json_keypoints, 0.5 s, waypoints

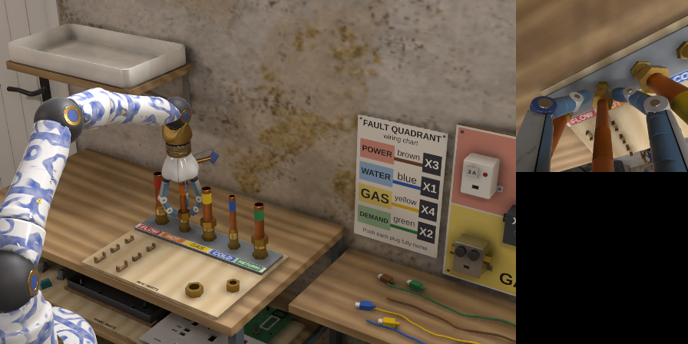R 636 77 78, 1 0 -100, -84 -55 -1, 34, tips 0 -25 146, 23 10 146, -19 15 146. Base. Camera -629 -1033 994, 74 51 -44, 56 -83 -2
{"arm": {"points": [634.7, 76.6, 198.4, 658.4, 91.4, 78.6, 613.2, 61.8, 78.2], "thumb": [0.0, -25.1, 145.8], "index": [23.3, 9.8, 146.2], "middle": [-19.5, 15.3, 146.2]}, "base": [0.0, 0.0, 0.000]}

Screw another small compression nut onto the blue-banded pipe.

{"arm": {"points": [619.5, 49.2, 296.8, 640.9, 70.2, 177.1, 600.0, 29.1, 176.6], "thumb": [0.0, -26.8, 146.0], "index": [23.4, 13.2, 146.2], "middle": [-22.9, 14.2, 147.1]}, "base": [-0.1, 0.1, 0.000]}
